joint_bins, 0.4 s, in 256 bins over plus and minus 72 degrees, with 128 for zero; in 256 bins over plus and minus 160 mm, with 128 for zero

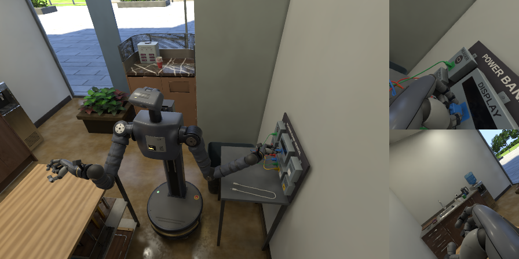R joints 50 8 -19 111 -85 -109 96, 506 -377 449, 63 -76 -16, -73 -65 23, 17, tips 17 24 106, 17 69 107, 6 43 74, -10 41 66, -21 39 60. L joints 4 16 89 113 -55 -63 127, -46 760 223, -14 98 -14, 98 16 10, 3, tips 11 -31 124, 16 -60 126, 6 -37 82, -10 -42 56, -22 -42 51. Torso joints 677. Base. Camera 932 411 1142, -76 -16 -63, -18 98 -3

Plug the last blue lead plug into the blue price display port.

128 128 128 128 128 128 128 46 128 128 128 128 128 128 128 128 128 128 128 128 128 128 128 129 131 129 122 128 129 130 0 128 128 128 128 128 128 128 128 128 128 128 128 128 128 128 128 128 128 128
